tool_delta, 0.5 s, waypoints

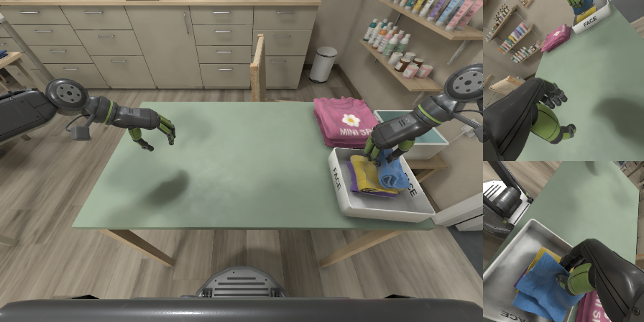R 394 401 314, 30 95 -4, -95 30 11, 7, tips 16 39 123, 21 60 125, 4 61 125, -13 57 122, -27 57 110. L -245 405 382, 13 99 5, -92 14 -36, 46, tips 15 -17 124, 21 -77 125, 4 -78 126, -13 -78 122, -28 -80 109. Base. Head 0 52. Camera 522, 0 79 62, 100 0 0

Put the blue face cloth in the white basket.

R501524514486500500493t502519492i499486495m500493497r500498499l500500500 L500500500500500500501t500500500m500500500r500500500l500500500
